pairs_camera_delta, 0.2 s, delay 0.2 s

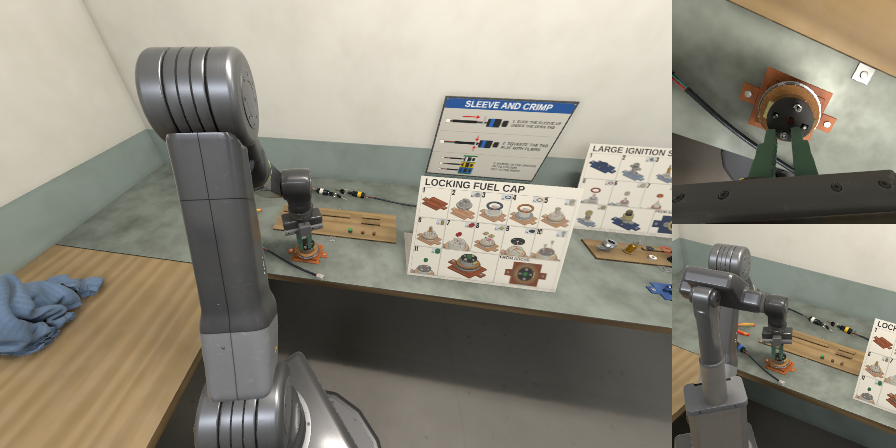R -98 64 801, 0 75 67, 95 -20 23, 15. Camera 643, 0 -75 -67

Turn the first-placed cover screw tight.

position x=+0 y=-4 z=-3 rotation rx=-0.1 ry=-5.5 rz=-4.9
